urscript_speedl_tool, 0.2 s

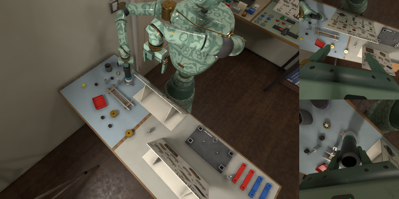R -155 1003 826, -1 100 -1, 100 1 9, 51. L 39 646 567, 0 100 0, 75 0 -66, 110. Base. Camera 1941, 2 87 49, 100 -2 0

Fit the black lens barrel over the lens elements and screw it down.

speedl(in_tool([0.002, -0.005, 0.064, 0.00, 0.00, 0.00]), a=5) # right
rq_move(161) # right
speedl(in_tool([0.000, 0.000, 0.000, 0.00, 0.00, 0.00]), a=5) # left
rq_move(0) # left
set_base([-0.002, 0.001, 0.00])
